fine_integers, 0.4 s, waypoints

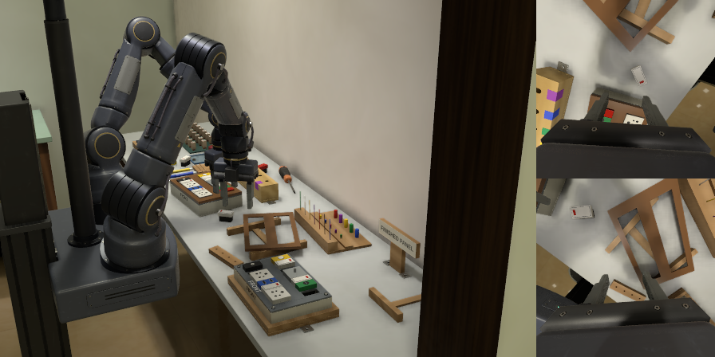R 382 25 879, 0 -1 -100, 76 -64 0, 60. L 414 214 855, 0 -1 -100, -94 -33 1, 60. Base. Camera -180 -1501 1576, 37 86 -36, 92 -40 -2
38156,2514,87943,28442,13218,-80,6002,41417,21378,85485,25568,-18132,19,6002,0,0,0

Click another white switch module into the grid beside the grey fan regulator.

39588,15997,84666,28486,13242,-16,6001,42065,36313,85498,26483,-16780,-27,6002,3,12,2
